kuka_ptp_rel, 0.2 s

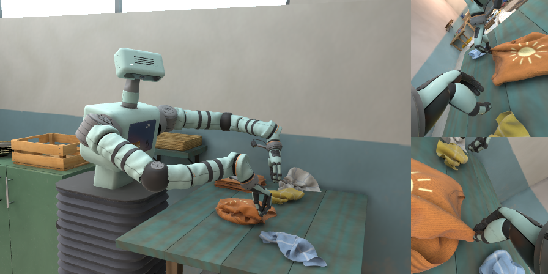R joints 73 30 -55 77 72 -71 38, 618 -9 852, 3 -4 -100, 76 64 0, 0, tips 11 38 104, 19 43 106, 3 37 104. L joints 75 65 -61 83 121 -64 -14, 602 223 917, 2 1 -100, -52 86 0, 26, tips 13 -21 104, 18 -59 105, 3 -59 105. Torso joints 202. Base. Camera 945 -1257 1324, -40 90 -16, 91 41 3

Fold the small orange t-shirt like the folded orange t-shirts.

R: PTP_REL {A1 -0.04, A2 0.02, A3 -0.02, A4 0.09, A5 -0.06, A6 -0.01, A7 0.07}
L: PTP_REL {A1 0.23, A2 -4.02, A3 -1.25, A4 -0.17, A5 -5.42, A6 2.58, A7 0.99}
L: GRIP(17.8)
L: SET_thumb({thumb_x 0.6, thumb_y -6.5, thumb_z -1.8})
L: SET_index({index_x 0.0, index_y 5.2, index_z -1.3})
L: SET_middle({middle_x 0.0, middle_y 3.1, middle_z -1.0})
